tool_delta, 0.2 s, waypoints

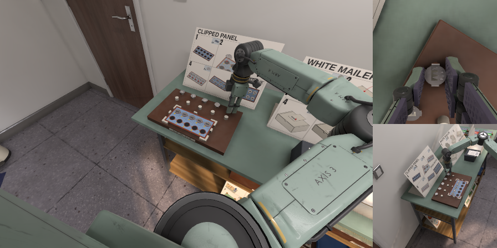R 206 465 492, 0 100 0, -1 0 -100, 25. Base. Camera 518, 0 77 64, 100 0 0

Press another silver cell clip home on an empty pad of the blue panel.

R500500490500500499490 B500500500
